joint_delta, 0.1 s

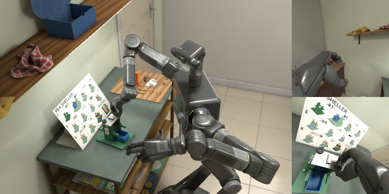R joints -60 142 49 130 70 -87 142, 383 -229 170, 0 0 -100, 62 -79 0, 17, tips 15 30 124, 24 62 126, 6 62 125, -10 43 56, -22 42 51. L joints 84 118 -48 123 -70 41 -141, 334 422 507, 61 -45 -66, -80 -35 -50, 61, tips 15 -8 124, 24 -85 125, 6 -85 125, -10 -40 66, -21 -39 59. Torso joints 367. Base. Camera 405 1268 1382, -11 -80 -59, -99 16 -3

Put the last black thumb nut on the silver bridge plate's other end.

R487529514465567466579499t500500500i500501500m500501500r500500500l500500500 L500500501501500500501501t500500500i500500500m500500500r500500500l500500500 B500500500
